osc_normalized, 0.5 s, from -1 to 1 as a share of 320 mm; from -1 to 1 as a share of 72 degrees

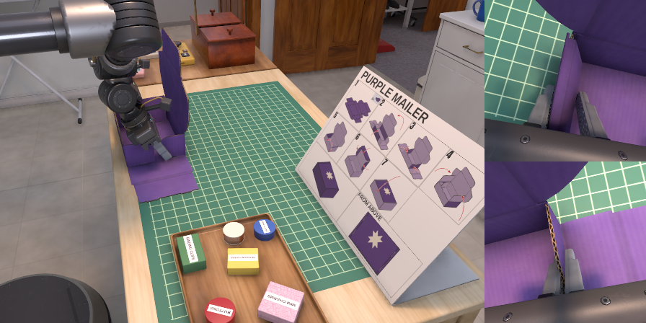R 529 -146 18, 43 -9 -90, -19 -98 0, 2. L 557 70 25, 43 -8 -90, -17 -99 1, 32. Base. Camera 259 -1010 624, 41 70 -58, 86 -50 0

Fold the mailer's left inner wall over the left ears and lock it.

[-0.001, 0.000, 0.000, 0.003, -0.002, 0.003, 1.00, 0.006, 0.033, 0.001, 0.007, -0.001, 0.004, 0.78, 0.000, 0.000, 0.000]
